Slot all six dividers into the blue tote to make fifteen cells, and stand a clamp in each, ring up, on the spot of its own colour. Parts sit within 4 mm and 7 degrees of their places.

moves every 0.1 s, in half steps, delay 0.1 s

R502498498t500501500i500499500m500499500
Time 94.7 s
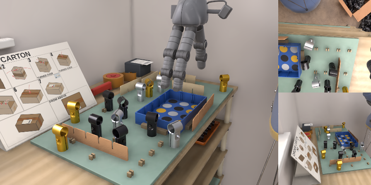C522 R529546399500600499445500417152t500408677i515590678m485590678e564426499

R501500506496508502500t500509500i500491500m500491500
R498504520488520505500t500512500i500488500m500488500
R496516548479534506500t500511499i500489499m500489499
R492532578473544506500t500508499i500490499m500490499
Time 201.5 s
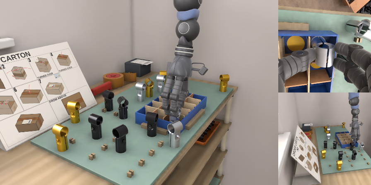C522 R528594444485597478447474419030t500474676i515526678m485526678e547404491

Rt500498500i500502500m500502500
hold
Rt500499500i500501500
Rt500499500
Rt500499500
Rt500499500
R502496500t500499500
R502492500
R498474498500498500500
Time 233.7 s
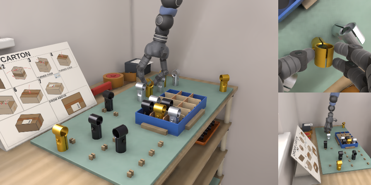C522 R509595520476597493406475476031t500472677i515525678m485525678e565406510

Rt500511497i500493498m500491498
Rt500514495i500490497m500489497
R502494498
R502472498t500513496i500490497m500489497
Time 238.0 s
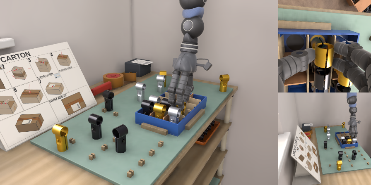C522 R534594455486597479447475419028t500474676i515524678m485524678e555404500

R504498500t500499500i500501500m500501500
Rt500498500i500502500m500502500
R502498500500498500500t500498500i500503500m500503500
R502498500
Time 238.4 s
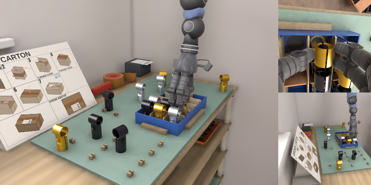C522 R535594455486597479447475419032t500472676i515526678m485526678e555404500

hold
hold
R497480510
R488462523t500497500i500503500m500505500
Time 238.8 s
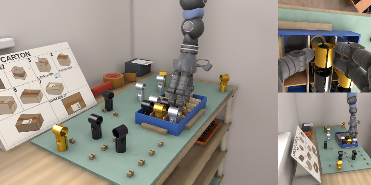C522 R535594455486597479448475419034t500471677i515528678m485527678e556403500

R474456546
R462462569i500503500
R451472588m500501500
R444482596t500499500
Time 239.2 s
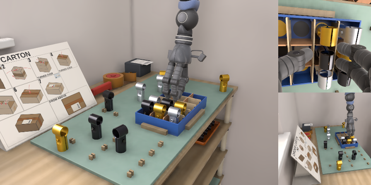C522 R528586466486597479448475419041t500468677i515531678m485532678e561394498

R442490598
R442492600
R442494598e490520505
R444496598502500500500
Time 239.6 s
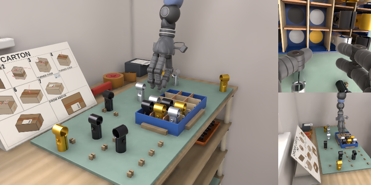C522 R515584487487597479448475419042t500467677i515531678m485532678e561395499

R446498592
R451498586
R462500565
R476500544
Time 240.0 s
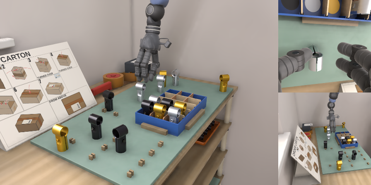C522 R504584506487597479448476418042t500467677i515531678m485532678e560399501

R488500523
R495500510
hold
R502498500
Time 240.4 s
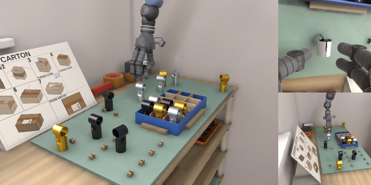C522 R501585511487597479448476418042t500467677i515531678m485532678e559401502

R502496500500500500500
hold
hold
R500518494t500501500m500499500
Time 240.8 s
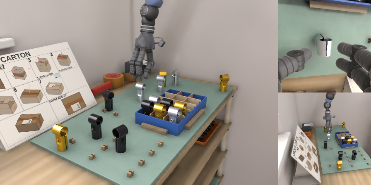C522 R501585511487597479448476418042t500467677i515531678m485532678e559401502

R499538490498500500500t500504499i500498500m500497499
R497544490t500501500i500501500m500499500
R497534494t500503499i500498499m500497499
R500518494t500502500i500497500m500497500
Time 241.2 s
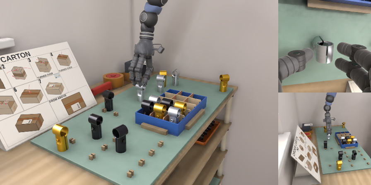C522 R500593509487597478448475419039t500469676i515531678m485530678e556408504

R502506496t500504500i500496500m500496500
R502498498m500496501
Rt500504500i500496500m500496500
Rt500501500i500496500m500495500
